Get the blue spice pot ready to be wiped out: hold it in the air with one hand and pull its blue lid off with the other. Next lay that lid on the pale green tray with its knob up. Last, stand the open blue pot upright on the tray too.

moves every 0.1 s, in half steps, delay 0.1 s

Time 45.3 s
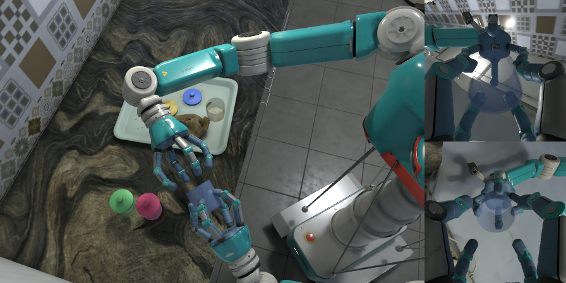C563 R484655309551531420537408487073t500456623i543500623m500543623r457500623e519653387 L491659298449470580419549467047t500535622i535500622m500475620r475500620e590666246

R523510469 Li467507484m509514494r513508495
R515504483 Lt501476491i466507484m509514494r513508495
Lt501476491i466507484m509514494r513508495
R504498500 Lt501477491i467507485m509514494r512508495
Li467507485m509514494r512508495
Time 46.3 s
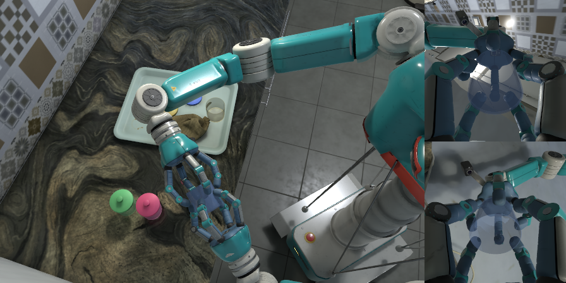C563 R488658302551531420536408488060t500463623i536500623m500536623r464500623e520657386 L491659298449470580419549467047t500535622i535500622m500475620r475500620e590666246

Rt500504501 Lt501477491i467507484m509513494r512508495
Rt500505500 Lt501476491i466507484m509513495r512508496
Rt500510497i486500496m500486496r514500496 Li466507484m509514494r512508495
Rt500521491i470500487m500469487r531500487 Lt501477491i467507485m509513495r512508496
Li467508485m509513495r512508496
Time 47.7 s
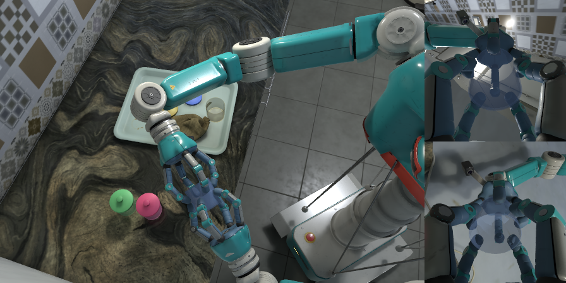C563 R487657304551531420536408488050t500469622i531500622m500532623r468500623e520656386 L491659298449470580419549467051t500537623i538500623m500473620r473500620e590666246

R470478555504502502500t500506498i489500497m500488496r512500496 Lt500508500i508500500m500487502r487500502
R469482561514506505500t500508498i487500496m500485495r515500495 Lt500507500m500487502r487500502
R471492567526510509500t500509498i485500496m500484495r516500495 Lt500503500i503500500m500489502r488500502
R473502577532512511500i485500495e500472542 Lm500493501
R472508585534512509500i486500495m500485495r515500495
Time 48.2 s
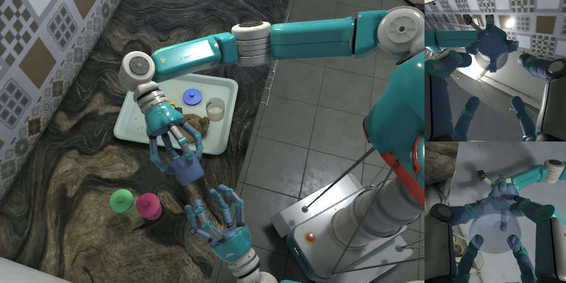C563 R479654320545543422539412474049t500469622i531500622m500532622r468500622e519649392 L491659297449470580419549467071t500544623i544500623m500459623r459500623e590666246

R470516593534512509500t500507498i488500496m500486496r514500496 Lr498500500
R470518597534510511500i489500497m500488496r512500496
R470520599534510511500t500506498i490500497m500488497
R470522597534512509500m500489497r511500497
R470526597532512509500
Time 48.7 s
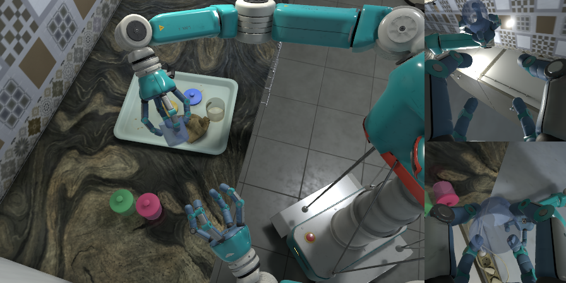C563 R469661348530571437542431441049t500469622i531500622m500532623r468500622e520640404 L491659298449470580419549467073t500543623i544500623m500457623r457500623e590666246

R470528597532510509500
R470528597532510511500
R472530593532512511500
R472534593532512509500
R472538593532510509500
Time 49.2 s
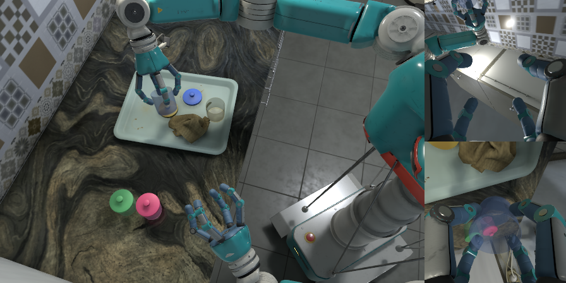C563 R461670371519588455540452422049t500469622i531500622m500532623r468500623e522636409 L491659298449470580419549467073t500543623i544500623m500457623r457500623e590666246

R472540591532510511500
R474544589534512511500
R476550583534512511500
R477554575532512509500
R481556559530510509500
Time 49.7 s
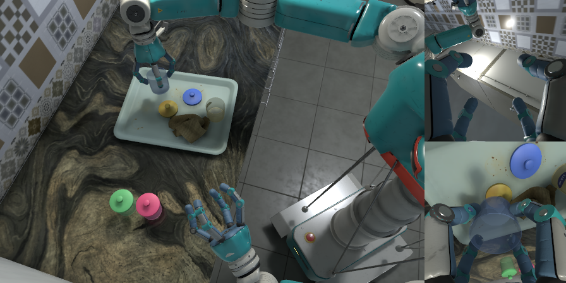C563 R453683395506598482534481408049t500469622i531500622m500532623r468500623e522635411 L491659298449470580419549467073t500543623i544500623m500457623r457500623e590666246

R488556540528508509500
R495554522520508507500
R500550510512504505500
R502540502
R504530500
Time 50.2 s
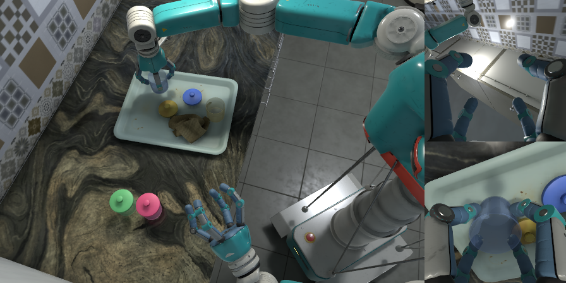C563 R451698403500600500528500404049t500469622i531500622m500532623r468500623e523640411 L491659298449470580419549467073t500543623i544500623m500457623r457500623e590666246

R502516502
R502504502500502500500
Ri489500497m500487496r513500496
hold
Rr512500496
Rt500503499i495500499m500494499r506500499
R502500500t500499500i501500500m500501500r499500500
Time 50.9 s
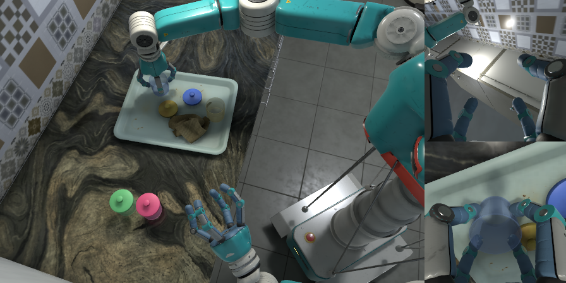C563 R451700403500600500527500404052t500468622i532500622m500533623r467500623e523642411 L491659297449470580419549467073t500543623i544500623m500457623r457500623e590666246

R502498500t500498500i502500500m500502500r498500500
R502494500t500497500i503500500m500503500r497500500
R502478500t500496500i504500500m500504500r496500500
R502456500t500491500i509500500m500509500r491500500
R506434500t500486501i514500501m500514501r486500501
R512420499t500488501i513500501
R518418497
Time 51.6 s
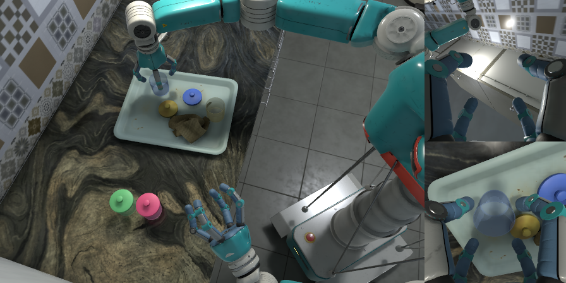C563 R452688403500600500527500404079t500454623i545500623m500546624r454500624e524636414 L491659298449470580419549467073t500543623i544500623m500457623r457500623e590666246

R522422497t500497500
R522432497e511478523
R520442497
R514462499
R506482500
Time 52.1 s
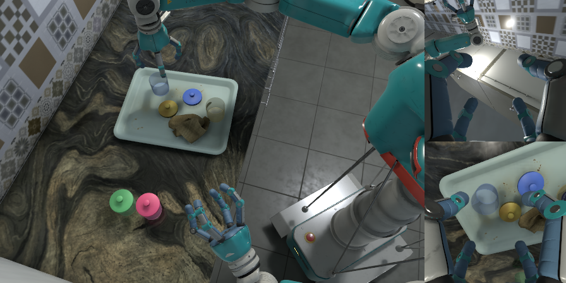C563 R457673403500600500527500404084t500451623i549500623m500549624r451500624e526631419 L491659298449470580419549467073t500543623i544500623m500457623r457500623e590666246

hold
hold
hold
hold
hold
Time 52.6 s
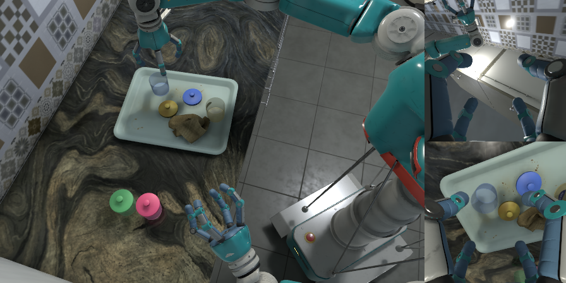C563 R457672403500600500527500404084t500451623i549500623m500549624r451500624e527630420 L491659298449470580419549467073t500543623i544500623m500457623r457500623e590666246

hold
hold
hold
hold
hold
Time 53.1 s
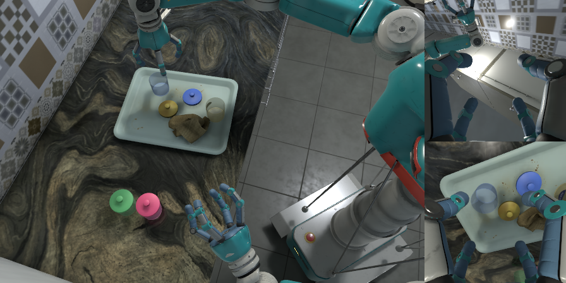C563 R457673403500600500527500404084t500451623i549500623m500549624r451500624e527630420 L491659298449470580419549467073t500543623i544500623m500457623r457500623e590666246

done
